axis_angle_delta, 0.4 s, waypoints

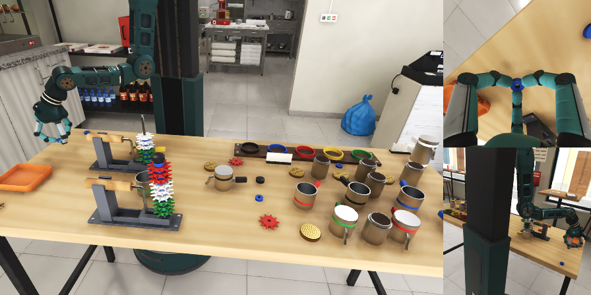R 380 -224 41, 0 0 -100, -63 78 0, 19, tips 0 -17 135, 15 9 136, -15 9 136. Base. Camera 967 594 521, -82 -27 -51, -33 94 3

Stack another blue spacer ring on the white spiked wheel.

position: -1.4 12.0 9.9; rotation: -0.02 0.03 1.00 11.4; gripper: 0.4; thumb: 0.0 0.2 -0.1; index: -0.7 -0.3 -0.4; middle: 0.7 -0.4 -0.4
base: 0.0 0.0 0.0
